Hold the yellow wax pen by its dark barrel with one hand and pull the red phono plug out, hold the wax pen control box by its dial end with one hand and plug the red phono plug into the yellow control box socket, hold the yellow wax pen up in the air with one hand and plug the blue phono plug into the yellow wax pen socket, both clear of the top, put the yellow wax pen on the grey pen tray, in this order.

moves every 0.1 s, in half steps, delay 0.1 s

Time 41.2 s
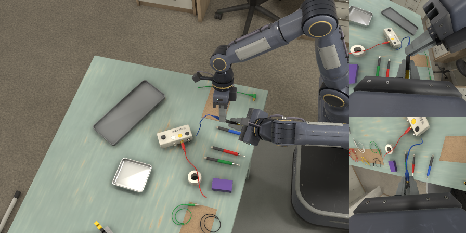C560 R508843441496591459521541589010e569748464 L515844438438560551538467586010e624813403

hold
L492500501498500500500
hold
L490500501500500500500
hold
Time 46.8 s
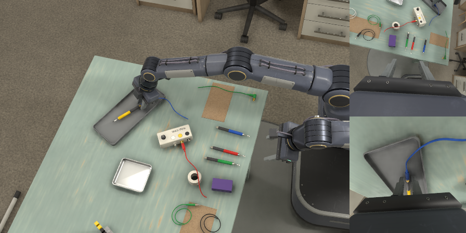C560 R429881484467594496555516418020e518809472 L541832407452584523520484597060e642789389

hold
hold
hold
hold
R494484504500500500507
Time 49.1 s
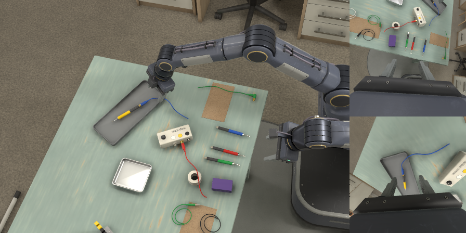C560 R447859482467594503553521418060e532777466 L541832407452584523520484597060e642789389

hold
hold
hold
hold
hold
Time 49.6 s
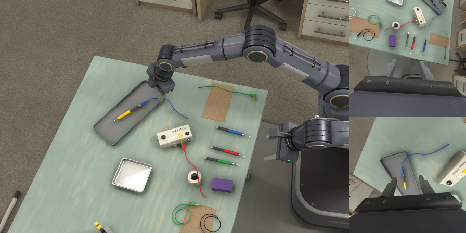C560 R447859482467594503553521418060e532777466 L541832407452584523520484597060e642789389

done
